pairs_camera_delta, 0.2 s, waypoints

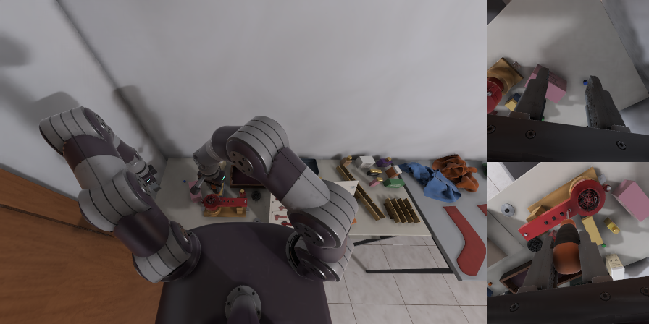R -120 108 713, 0 56 83, -94 -28 19, 29. L -421 108 784, 1 57 82, -68 -60 42, 46. Base. Head 0 56. Camera 1729, 0 -56 -83

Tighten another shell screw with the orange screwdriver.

R: position x=+2 y=+0 z=+0 rotation rx=+0.0 ry=-15.6 rz=-23.3 grip=-11 | L: position x=+0 y=+0 z=+0 rotation rx=+0.5 ry=-0.4 rz=+0.4 | base forward=+0 left=+0 turn_left=+0.0 | head pan=-0.2 tilt=-0.1
